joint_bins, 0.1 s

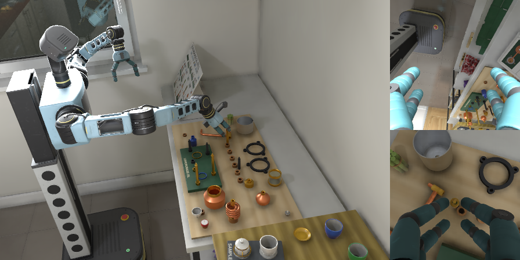R joints 95 18 -110 57 -90 50 -62, 703 -106 97, 48 13 -86, 27 -96 0, 15, tips 18 -15 131, 19 16 131, -19 16 131, -19 -15 131. L joints 148 100 -116 131 -61 104 52, 307 300 258, 5 -34 -94, 99 16 0, 99, tips 19 58 131, 19 -57 131, -19 -57 131, -19 57 131. Torso joints 649. Base. Camera 329 -1493 1110, 14 81 -57, 97 -22 -8

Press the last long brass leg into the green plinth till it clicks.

128 128 128 128 128 128 128 14 128 129 128 128 127 128 128 127 128 128 129 128 128 128 128 128 128 128 128 227 128 128 128 128 128 128 128 128 128 128 128 128 128 128 128 128
